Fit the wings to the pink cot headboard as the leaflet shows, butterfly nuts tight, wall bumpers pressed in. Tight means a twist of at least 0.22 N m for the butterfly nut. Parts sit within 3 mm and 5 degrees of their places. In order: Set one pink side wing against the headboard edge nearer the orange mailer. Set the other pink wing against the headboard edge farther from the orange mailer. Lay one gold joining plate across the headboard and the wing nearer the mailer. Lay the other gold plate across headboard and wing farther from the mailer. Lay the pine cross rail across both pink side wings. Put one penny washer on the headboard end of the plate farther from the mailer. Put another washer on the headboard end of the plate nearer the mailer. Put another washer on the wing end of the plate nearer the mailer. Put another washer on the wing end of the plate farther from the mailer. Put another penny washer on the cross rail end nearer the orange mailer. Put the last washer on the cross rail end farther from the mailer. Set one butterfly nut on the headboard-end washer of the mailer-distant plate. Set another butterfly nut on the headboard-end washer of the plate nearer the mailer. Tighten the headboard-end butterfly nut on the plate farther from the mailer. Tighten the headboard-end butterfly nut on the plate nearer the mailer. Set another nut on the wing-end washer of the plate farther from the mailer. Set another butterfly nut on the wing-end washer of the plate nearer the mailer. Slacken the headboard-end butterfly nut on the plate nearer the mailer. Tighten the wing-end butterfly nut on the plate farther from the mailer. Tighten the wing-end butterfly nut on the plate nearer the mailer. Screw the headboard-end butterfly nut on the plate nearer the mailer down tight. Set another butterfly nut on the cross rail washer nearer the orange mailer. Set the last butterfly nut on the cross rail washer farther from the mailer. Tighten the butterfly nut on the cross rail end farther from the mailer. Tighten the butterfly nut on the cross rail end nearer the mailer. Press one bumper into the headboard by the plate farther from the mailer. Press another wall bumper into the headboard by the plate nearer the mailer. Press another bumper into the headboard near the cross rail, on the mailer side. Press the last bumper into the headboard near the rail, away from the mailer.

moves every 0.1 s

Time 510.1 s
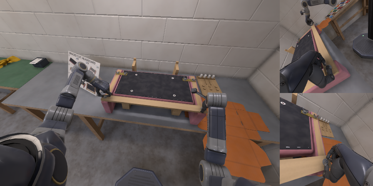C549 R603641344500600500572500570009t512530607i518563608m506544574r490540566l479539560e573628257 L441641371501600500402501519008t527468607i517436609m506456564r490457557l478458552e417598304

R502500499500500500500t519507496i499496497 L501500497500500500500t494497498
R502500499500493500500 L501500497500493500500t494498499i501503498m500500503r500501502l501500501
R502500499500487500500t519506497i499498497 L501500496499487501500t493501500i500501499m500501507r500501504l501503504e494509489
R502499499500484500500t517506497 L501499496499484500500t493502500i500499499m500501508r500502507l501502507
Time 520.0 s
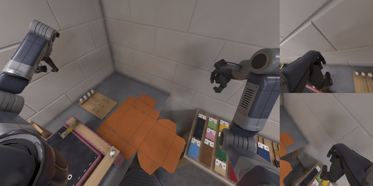C549 R590588340500600500516500599017t517524606i517570607m506544574r490540566l479539560e592604279 L377588368500600500600500501017t517475606i517430607m506457574r490460566l478461560e391564296

B509500484
B504500492
hold
hold
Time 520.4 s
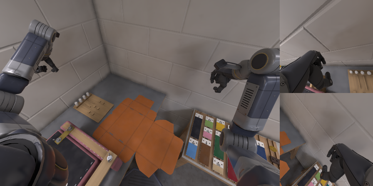C549 R590588340500600500516500599017t517524606i517570607m506544574r490540566l479539560e592604280 L377588368500600500600500501017t517475606i517430607m506457574r490460566l478461560e392564296

hold
hold
hold
hold
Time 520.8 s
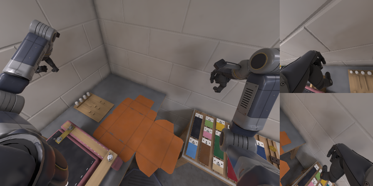C549 R590588341500600500516500599017t517524606i517570607m506544574r490540566l479539560e593604280 L378588369500600500600500501017t517475606i517430607m506457574r490460566l478461560e392564297

hold
hold
hold
R501503499e500503500 L501502499e501503502
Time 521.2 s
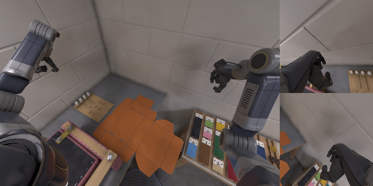C549 R590588340500600500516500599017t517524606i517570607m506544574r490540566l479539560e593604280 L378588369500600500600500501017t517475606i517430607m506457574r490460566l478461560e392564296

R501510499e500510500 L501509499e502510502
R501517499e500517500 L501517499e501517502
R500523499e499522499 L501523499e501522501
R500525499e498524498 L501525499e501523501
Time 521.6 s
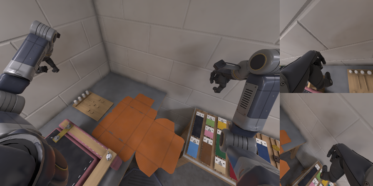C549 R590589341500600500516500599017t517524606i517570607m506544574r490540566l479539560e592605280 L378589369500600500600500501017t517475606i517430607m506457574r490460566l478461560e392565296

R501522498e499522499 L500521498e501521501
R501519498e500520500 L500519498e501520501
R501519498e500519501 L501518498e501520502
R500517499e501518502 L501516499e501518502
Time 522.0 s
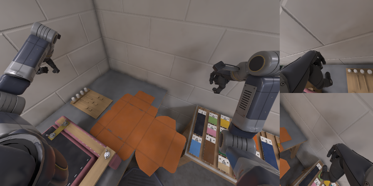C549 R590589340500600500516500599017t517524606i517570607m506544574r490540566l479539560e592605279 L378590369500600500600500501017t517475606i517430607m506457574r490460566l478461560e392566296

R500511499e502512505 L501510499e502513503
hold
hold
hold
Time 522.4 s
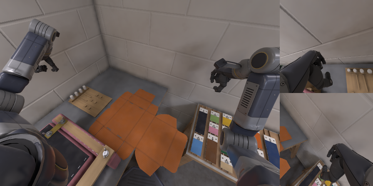C549 R590587340500600500516500599017t517524606i517570607m506544574r490540566l479539560e593604280 L378587369500600500600500501017t517475606i517430607m506457574r490460566l478461560e392564296

hold
R501500499
Lt500501501i500500501
Lt501504507i499494509m499499508
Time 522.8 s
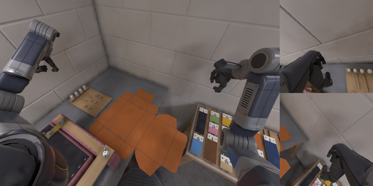C549 R590587341500600500516500599017t517524606i517570607m506544574r490540566l479539560e593604280 L378588369500600500600500501017t517475606i517430608m506457574r490460566l478461560e392564297

Lt501516516i501481517m499492528
Lt499528517i502470515m499467546
Lt499531510i504474508m501443541
Lt498522501i503488501m501451522
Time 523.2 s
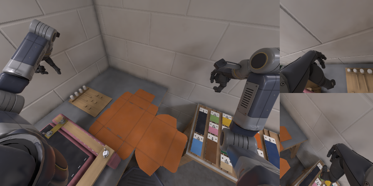C549 R590587341500600500516500599017t517524606i517570607m506544574r490540566l479539560e593604280 L378588369500600500600500501060t517496624i519404625m506440613r490460566l478461560e392564297

Lt498511498i504494499m501466504
hold
Lt499501500i503495499m500493500
hold
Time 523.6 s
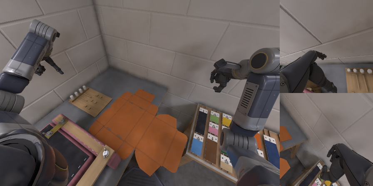C549 R590587341500600500516500599017t517524606i517570607m506544574r490540566l479539560e593604280 L378588369500600500600500501096t515513623i523395624m507395625r490460566l478461560e392564297

L500504499t500496501i501502501m500502500
L499515501t500497501
L498523503t500494501i500506501m500505500
L498525503t500496501i500503501m500501500
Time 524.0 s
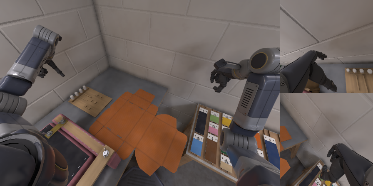C549 R590587341500600500516500599017t517524606i517570607m506544574r490540566l479539560e593604280 L377594370500600500600500501096t515509624i524398625m506397625r490460566l478461560e392568297

L498524503t500492502i500504501m500503501r500500499l500500499
L498524503t500496500i500504500m500505500r500500501l501500500
L499524503i500504500
L499524502i500502499m500504500r500500501e503510500
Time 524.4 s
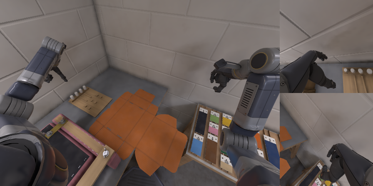C549 R590587341500600500516500599017t517524606i517570607m506544574r490540566l479539560e593604280 L376605372500600500600500501084t515502625i524403626m506402625r490460566l479461560e394574296

L498524502500501500500t500498499i500503499m500505500e502508500
L498525503t500496500m500505500e503509500
L498524503t500494500i500505500m500510500
L498524503t500494501m500503500r500500499l500500499
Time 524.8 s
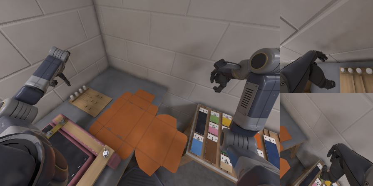C549 R590587341500600500516500599017t517524606i517570607m506544574r490540566l479539560e593604280 L375616374501600499600499500076t515499625i524407625m506408625r490460566l479461560e395578296

L498524503t500498500i500503500m500502500r500501500l500501500
L498524503t500497500i500505500m500505500r500501500
L498524503t500491499i500512500m500510500r500500501
L499524503t500490500i500506500m500505500r500499500
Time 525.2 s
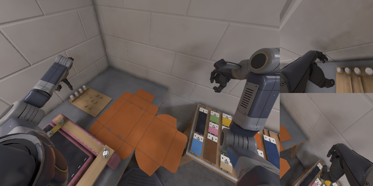C549 R590588341500600500516500599017t517524606i517570607m506544574r490540566l479539560e593604280 L374628376501600499600499500064t515493625i524414625m506415625r490460566l479462560e397583297

L498524503t500490500i500510500m500505500l500499500
L498524503t500497500i500505500m500505500
L499524503t500492500i500505500e507505503
L498524502t500497500i500505500m500505500e507504504
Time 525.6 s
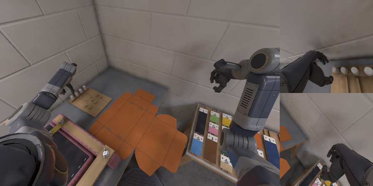C549 R590588341500600500516500599017t517524606i517570607m506544574r490540566l479539560e593604280 L373639377501600499600499500047t515484625i524423625m506422625r490459566l479461560e400586298

L498519502t500497500i500505500m500505500
L500509500i500501500m500501500
Lt500493499i500503500m500504499r500500499l500500499
Lt500499500i500501500m500501500r500501500l500501500
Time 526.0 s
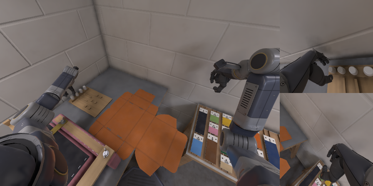C549 R590588340500600500516500599017t517524606i517570607m506544574r490540566l479539560e593604280 L372645378501600499600499500039t515480624i524426625m506426625r490459566l479461560e402588299

Lt500493499i500505499m500505499r500500499l500500499
Lt500501500i500499500m500501500r500500501l501500500
Li500499500
L501498500l500500501
